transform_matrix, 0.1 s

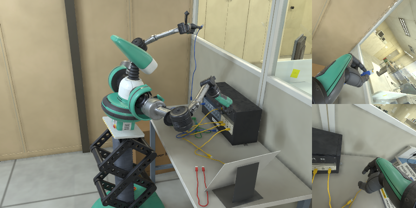R 485 -345 1048, 14 15 -98, 76 -65 0, 14, tips 15 26 124, 16 67 126, 6 44 74, -10 40 66, -22 39 59. L 682 288 1416, 99 -4 -17, -4 -100 4, 1, tips 15 -36 124, 16 -58 125, 7 -45 63, -10 -43 56, -22 -42 51. Base. Camera -487 -1559 1776, 37 83 -41, 91 -41 0
right matrix: 0.632 0.763 0.136 0.485 0.747 -0.646 0.154 -0.345 0.205 0.004 -0.979 1.048; gripper: 0.014; thumb: 0.015 0.026 0.124; index: 0.016 0.067 0.126; middle: 0.006 0.044 0.074; ring: -0.010 0.040 0.066; little: -0.022 0.039 0.059
left matrix: 0.166 -0.038 0.985 0.682 0.029 -0.999 -0.044 0.288 0.986 0.035 -0.165 1.416; gripper: 0.001; thumb: 0.015 -0.036 0.124; index: 0.016 -0.058 0.125; middle: 0.007 -0.045 0.063; ring: -0.010 -0.043 0.056; little: -0.022 -0.042 0.051
base: 0.000 0.000 0.000

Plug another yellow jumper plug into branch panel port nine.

right matrix: 0.632 0.763 0.136 0.485 0.747 -0.646 0.155 -0.345 0.206 0.004 -0.979 1.048; index: 0.015 0.067 0.126; little: -0.021 0.039 0.059
left matrix: 0.159 -0.029 0.987 0.715 0.029 -0.999 -0.034 0.302 0.987 0.034 -0.158 1.411; gripper: 0.000; thumb: 0.018 -0.058 0.115; index: 0.020 -0.037 0.115; ring: -0.011 -0.043 0.056; little: -0.022 -0.042 0.050
